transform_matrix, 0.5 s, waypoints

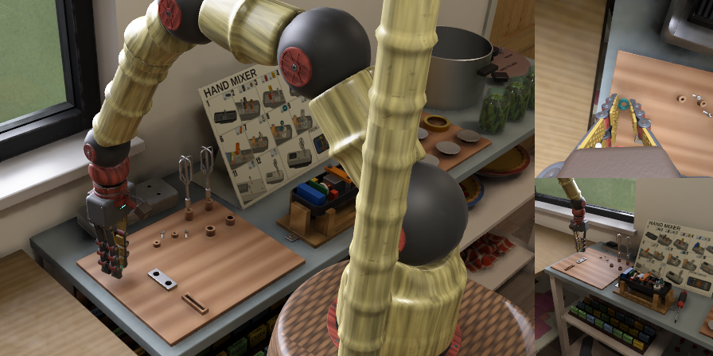R 670 -13 51, 0 0 -100, 19 -98 0, 20. Base. Camera -300 695 1038, 53 -64 -55, -75 -66 5
matrix: 0.981 0.194 0.005 0.670 0.194 -0.981 0.001 -0.013 0.005 0.000 -1.000 0.051; gripper: 0.020
base: 0.000 0.000 0.000

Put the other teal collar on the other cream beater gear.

matrix: 0.983 0.184 0.000 0.613 0.184 -0.983 0.002 -0.183 0.000 -0.002 -1.000 0.110; gripper: 0.012
